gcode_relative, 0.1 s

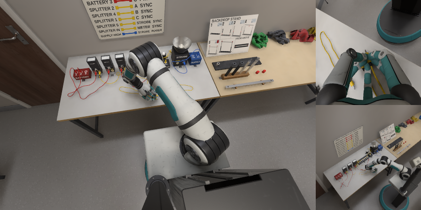R 493 124 795, -30 -59 -75, 34 67 -66, 7, tips 0 -10 141, 9 -4 141, 10 8 142, -9 8 142, -9 -3 141. Base. Camera 5 178 1659, 44 -8 -90, -17 -99 0

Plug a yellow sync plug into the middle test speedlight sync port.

G91 G1 X-0.3 Y-0.5 Z7.0 A0.1 B0.4 C0.0 S15.1
